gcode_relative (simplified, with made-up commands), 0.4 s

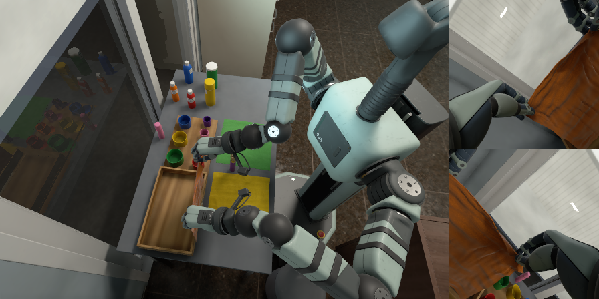R 531 -76 271, 32 -13 -94, 87 -36 34, 0, tips 13 38 103, 17 50 106, 3 46 104, -11 42 102. L 602 95 268, 30 -17 -94, -83 44 -34, 0, tips 12 -34 106, 16 -44 106, 2 -42 107, -10 -38 103. Base. Camera 580 293 971, -16 -47 -87, -95 31 1

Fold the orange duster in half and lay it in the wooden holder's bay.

T1 G91 G1 X21.8 Y-11.5 Z-18.0 A0.0 B0.1 C-0.5 S0.0
T2 G91 G1 X24.1 Y-12.1 Z-14.6 A0.0 B0.1 C-0.3 S0.6
